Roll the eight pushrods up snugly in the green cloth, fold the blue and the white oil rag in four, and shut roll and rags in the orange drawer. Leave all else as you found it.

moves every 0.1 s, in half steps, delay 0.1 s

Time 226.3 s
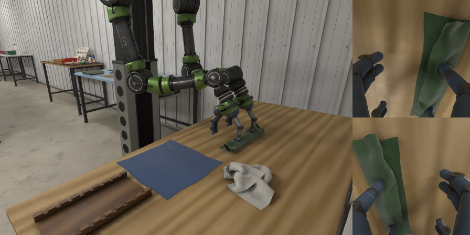C520 R550600469498600502427497568095t500443646i512555647m488555647e457550508 L572600492498600502573503432096t500557645i512445647m488444647e521550579

R490500510 L490500510
R490500510t500501500 L490500510
R490500510 L491500508
R490500510 L491498508
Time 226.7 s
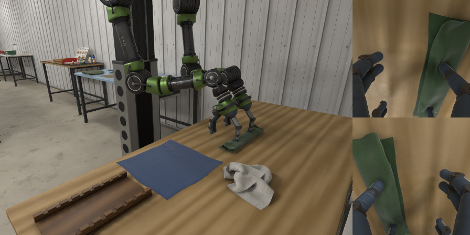C520 R549600470498600502427497568095t500443645i512555647m488555647e456550509 L570600493498600502573503432095t500557645i512445647m488444647e520551581

R491498508t500501500 L491498508t500499500
R491498508 L490498510
R491498508 L490498510
R490498510 L488498509
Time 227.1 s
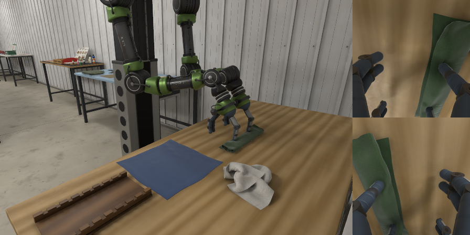C520 R548600472498600502427497568095t500444645i512555647m488555647e454550510 L569600494498600502573503432095t500556645i512445647m488444647e519551582

R490498510 L488498509
R488498509 L490500507
R490500507 L491500508
R492500507 L492500507
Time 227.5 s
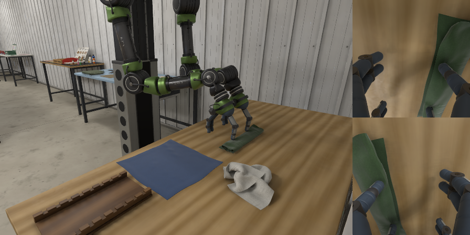C520 R546600473498600502427497568095t500444645i512555647m488555647e453551510 L568600496498600502573503432095t500556645i512445647m488444647e518551584

L494498505
R496498505 L495498504
hold
hold
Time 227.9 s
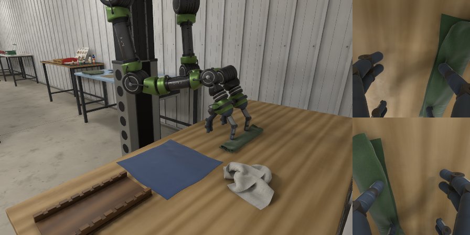C520 R546600474498600502427497568095t500444645i512555647m488555647e452551511 L567600496497600502573503432095t500556645i512445647m488444647e518551584

hold
hold
hold
hold
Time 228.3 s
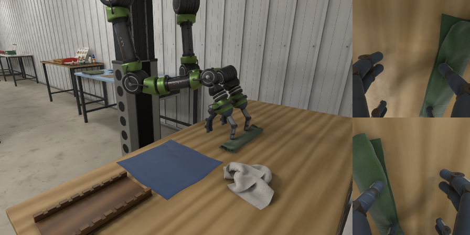C520 R546600474498600503427497568095t500444645i512555647m488555647e452551511 L567600496497600502573503432095t500556645i512445647m488444647e518551585

hold
R498494499 L500494500
R502488497 L501488498
R509482492 L508482493
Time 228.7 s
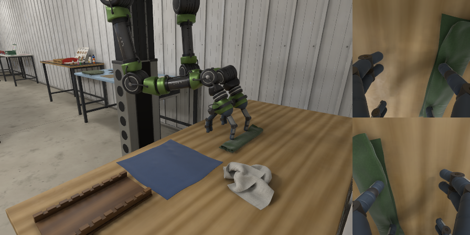C520 R546600474498600502427497568095t500444645i512555647m488555647e452551511 L567600496497600502573503432095t500556645i512445647m488444647e518551585

R515482486 L515482486
R524486478 L525486476
R533490469 L533490469
R537496463 L539494464
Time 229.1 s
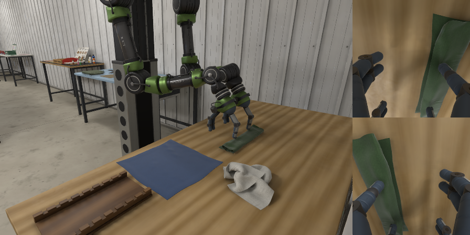C520 R548597472498600502427497568095t500444645i512555647m488555647e455550510 L569597494497600502573503432094t500556645i512445647m488444647e519551582

R541496461 L540498463
R539500461 L540500463
R535502466 L536502465
R525508476 L526508475
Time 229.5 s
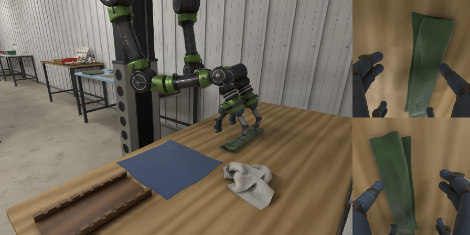C520 R555597465498600503427496568095t500444645i512555647m488555647e462548506 L576597487497600502573504432094t500556645i512445647m488444647e523549575

R515516486 L515516486
R506522495 L506522495
R501524498 L501524498
R497524500 L499522502
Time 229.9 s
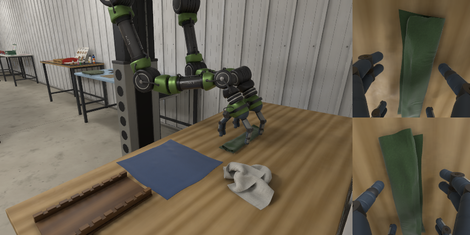C520 R558600462498600503427496568095t500444645i512555647m488555647e466547504 L579600485497600502573504432094t500556645i512445647m488444647e526548571

R496520502 L495520504
R494514505 L492514507
R491506508 L491506508
R489502512 L490502510
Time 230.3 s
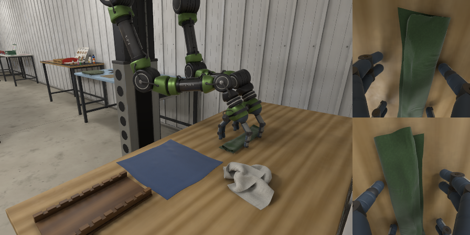C520 R557603462498600503427497568095t500444645i512555647m488555647e465547504 L579603485497600502573504432094t500556645i512445647m488444647e526548572

R488500513 L489498512
R486498512 L487498510
R487496510 L487496510
R490494510 L488496509
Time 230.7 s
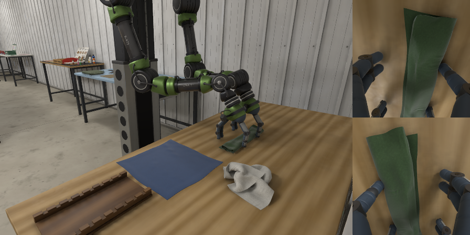C520 R556603464498600502427497568095t500444645i512555647m488555647e463548505 L577603487497600502573503432095t500556645i512445647m488444647e524549573

R491496508 L490496510
R491494508t500499500 L490494510
R490494510 L490494510
R490494510 L490494510
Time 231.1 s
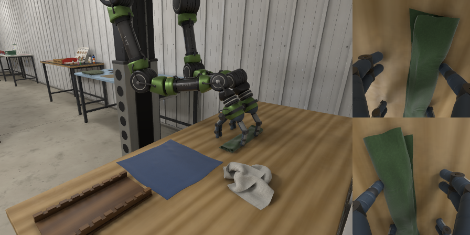C520 R555602465498600502427497568095t500443645i512555647m488555647e462548506 L576603488498600502573503432095t500557645i512445647m488444647e523549575

R490494510 L491494508
R491494508t500501500 L491494508
R491494508 L491494508t500500501
R491494508 L491494508
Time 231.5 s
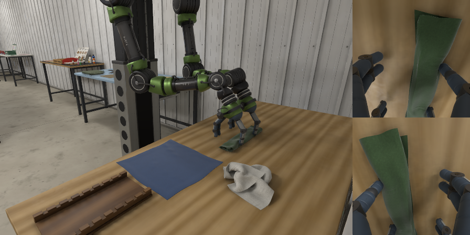C520 R553602467498600502427497568096t500443645i512555647m488555647e460549507 L574602489498600502573503432095t500557645i512445647m488444647e523550576

R490494507 L490494510
R488494509t500501500 L490494510t500499500
R488494509 L488496509
R490496510 L490496507
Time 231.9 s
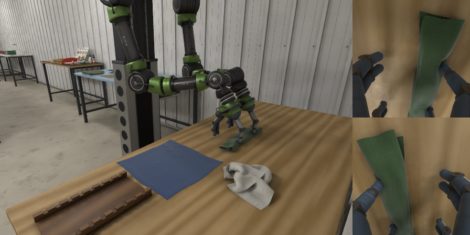C520 R552601468498600502427497568095t500443645i512555647m488555647e459549508 L573601491498600502573503432095t500557646i512445647m488444647e522550578

R491496508 L490494507
R491496508 L491494508
R490496510 L490496510
R490496510 L489498512
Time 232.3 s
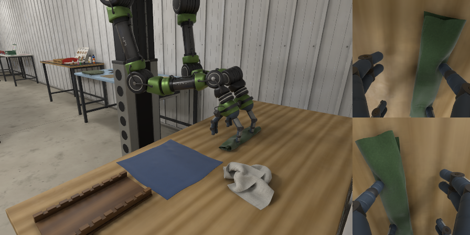C520 R551601469498600502427497568095t500443645i512555647m488555647e458550508 L572600491498600502573503432095t500557646i512445647m488444647e521550579

R489496512 L489498512t500499499
R487498510 L489498512
R487498510 L490498510
R490498510 L490498510t500501500
